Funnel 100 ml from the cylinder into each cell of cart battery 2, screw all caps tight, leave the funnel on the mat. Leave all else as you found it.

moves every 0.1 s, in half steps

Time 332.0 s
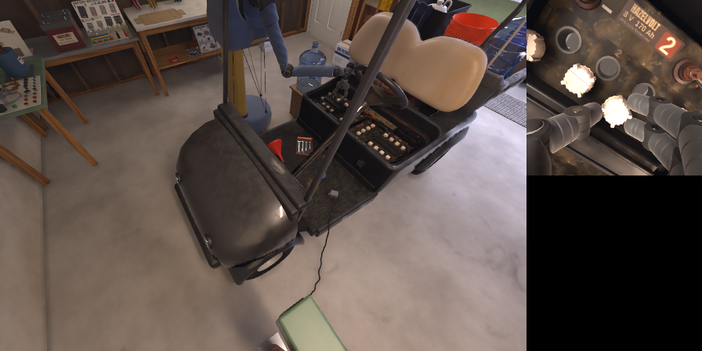C554 R679819707500600500590500457025t500476676i515524678m485522678e553765737

R544490496500456500500t500526488i500480492m500480492
R539496497500462500500t500524489i500480492
R527500499500474498500t500524490i500480493m500480493
R512500500500486498500i500480493
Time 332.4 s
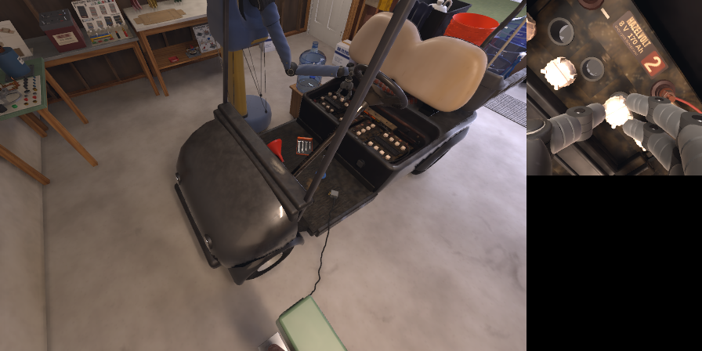C554 R688818706499600500599501483020t500479675i515522677m485521677e561761737

R502496500
hold
hold
R498500502
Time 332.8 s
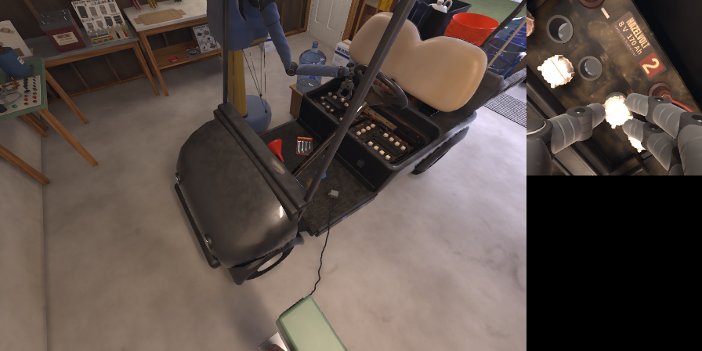C554 R688818706500600500599500485020t500479675i515522677m485521677e561761737

R496506501
R496510499
R498512500
R500510502
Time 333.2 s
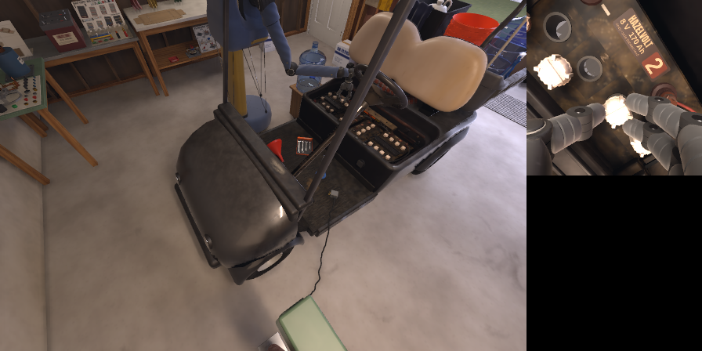C554 R688821706500600500599500485020t500479675i515522677m485521677e561762738

R498508502498506498500
R498504502498532498500
R498500502500558500500
R498500502500568500500
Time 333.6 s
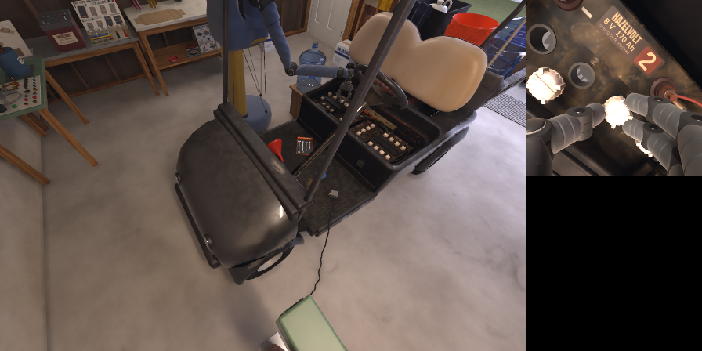C554 R688822706501600500593499463020t500479676i515522677m485521677e561762738

R500500502500570500500
R500500502500572500500
R500500502500572502500
R500500500500572502500
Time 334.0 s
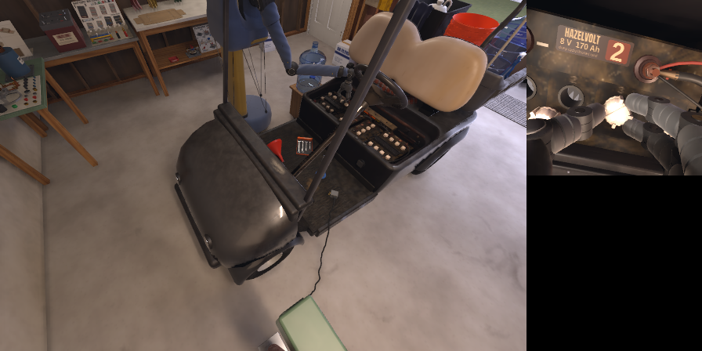C554 R688823707501600499560499420020t500479676i515522677m485521677e563761737

R500500500500572500500
R500500500500572500500
R500500500500572500500
R500500500500572500500
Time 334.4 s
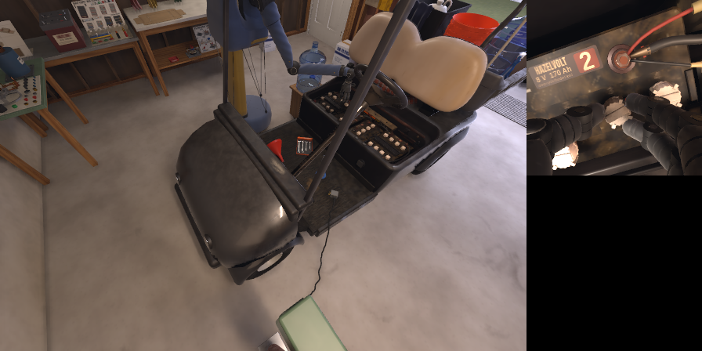C554 R689823707501600499510499400020t500479676i515521677m485521677e566759737

R500500500502572500500
R500498500502572500500
R500498498500568502500
R498498500500544502500
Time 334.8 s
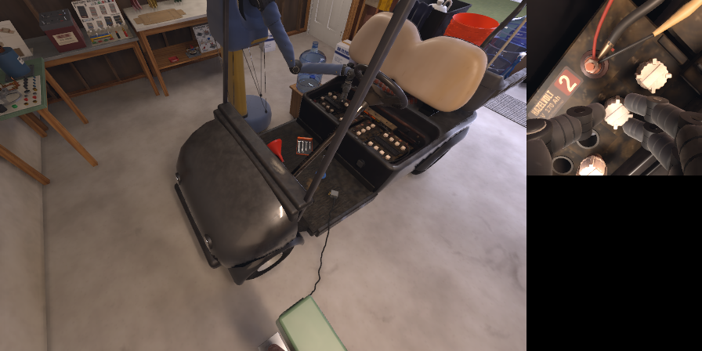C554 R689823707500600500459500409020t500478676i515520677m485521678e571756737

R496498499500518500500
Rt500524489i500484494m500479492
R496498501500506500500
Rt500518492i500488495m500484494
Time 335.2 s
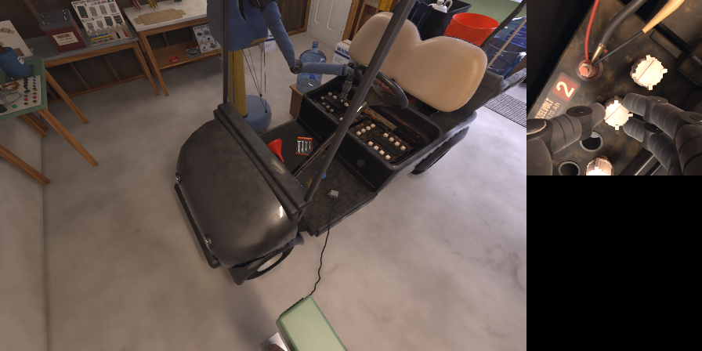C554 R689823707500600500454500411020t500478676i515519677m485522678e571756737

Rt500506498i500496499m500494499
R496496501t500499500i500501500m500501500
Rt500498500i500502500m500502500
R496492501t500497500i500503500m500503500
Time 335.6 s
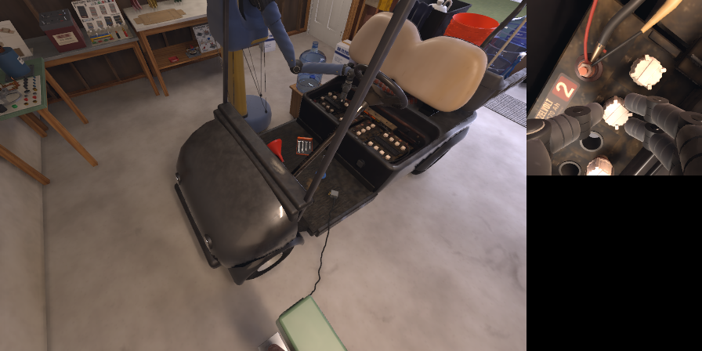C554 R689823706500600500453500412024t500476676i515521677m485524678e571756736

R498476502t500497500i500504500m500504500
R498464500t500495500i500506500m500504500
R498488498i500506500
R500522498i500504500
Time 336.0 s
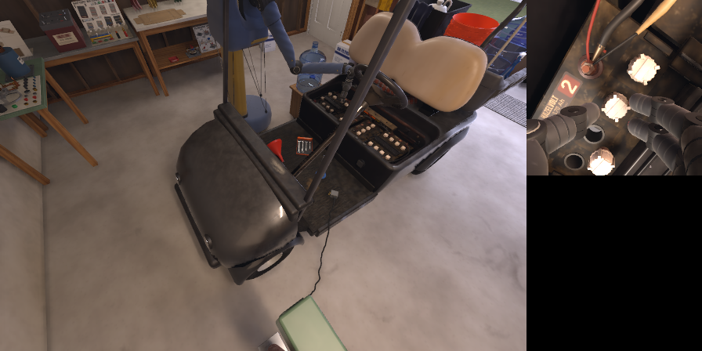C554 R689819706501600500452500412034t500471676i515527677m485528678e571756734

R500524502
hold
hold
hold
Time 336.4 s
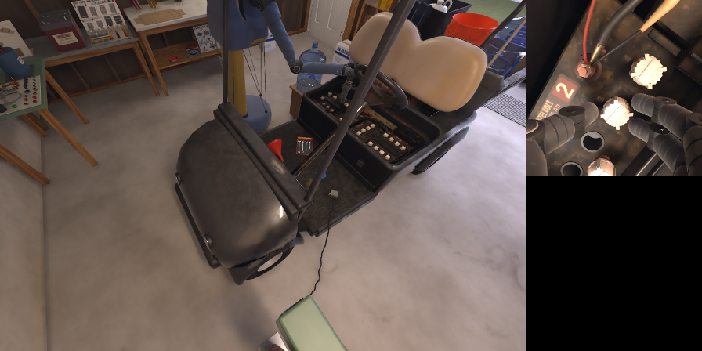C554 R689823707500600500452500412036t500470676i515529677m485528678e571756737

Rt500503500i500497500m500496500
Rt500504500m500495500
Ri500496500m500495500
Rt500504501i500497501m500495500
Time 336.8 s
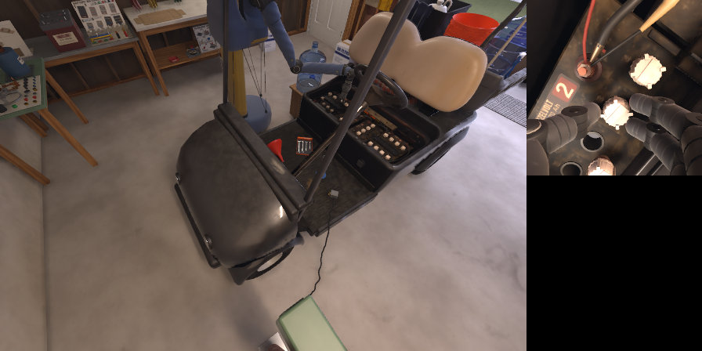C554 R689823707500600500452500412029t500474676i515526677m485524678e571756737

Rt500504501i500497501m500499500
Rt500504500i500496500
Rt500501500i500495500
Ri500495500
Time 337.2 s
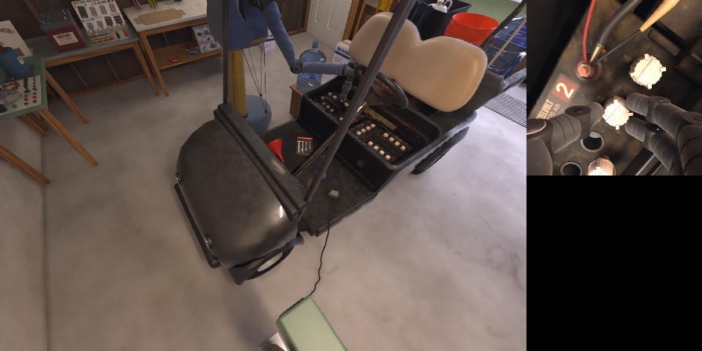C554 R689823707500600500452500412025t500476677i515523678m485524678e571756737

Rt500506498i500496499m500495499
Rt500517494i500489496m500487496
Rt500521491i500486494m500484494
Rt500520492
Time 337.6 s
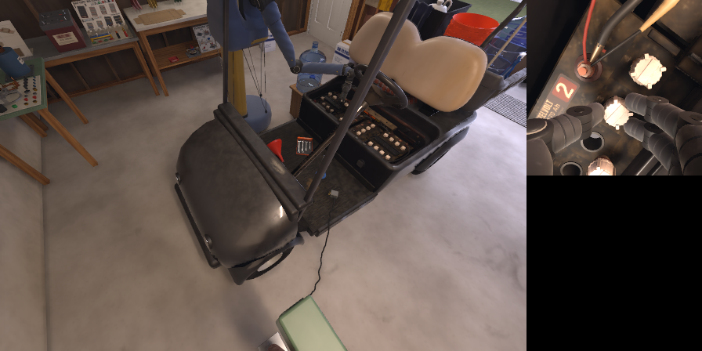C554 R689823707500600500452500412021t500478677i515521678m485522678e571756737

Rt500520492i500486495m500485495
hold
hold
hold
